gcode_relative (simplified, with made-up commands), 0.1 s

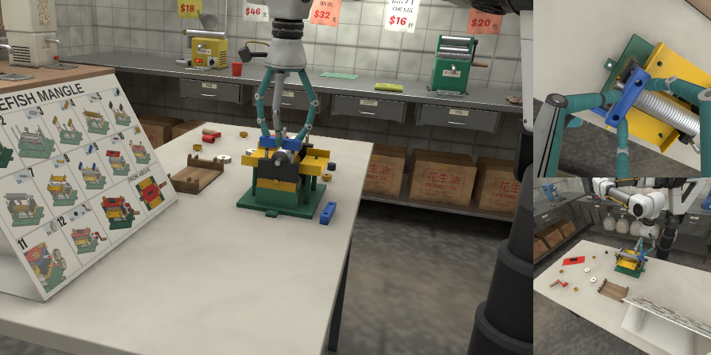R 360 -350 163, -2 -4 -100, -49 -87 5, 40, tips 0 -6 199, 31 19 200, -31 19 199. Base. Camera 628 553 413, -25 -91 -34, -97 24 6

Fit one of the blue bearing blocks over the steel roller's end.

G91 G1 X1.3 Y0.0 Z-3.2 A-0.6 B1.7 C0.0 S36.0
